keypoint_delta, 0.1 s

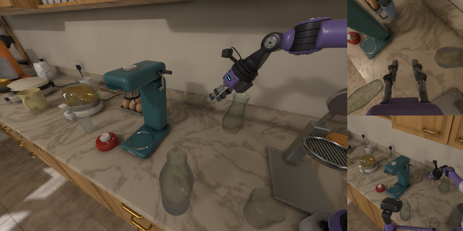R 150 205 396, -35 86 38, 89 17 43, 34. Camera 423, 0 58 82, 100 0 0

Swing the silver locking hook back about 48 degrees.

R495499497474476510470484515
